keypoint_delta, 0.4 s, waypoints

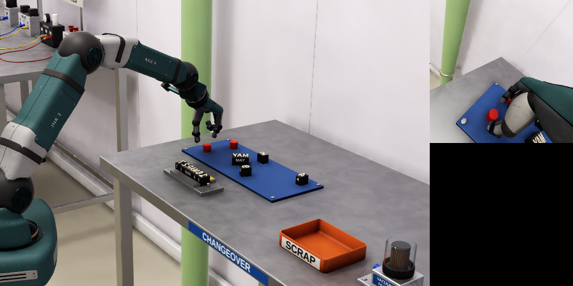R -13 681 1921, -9 99 11, 78 0 63, 29, tips 15 17 124, 15 77 125, 6 43 74. Camera 736, 1 34 94, 100 -2 0

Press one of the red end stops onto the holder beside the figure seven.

R501504501503499503496499497t500505500i500495500m500500500
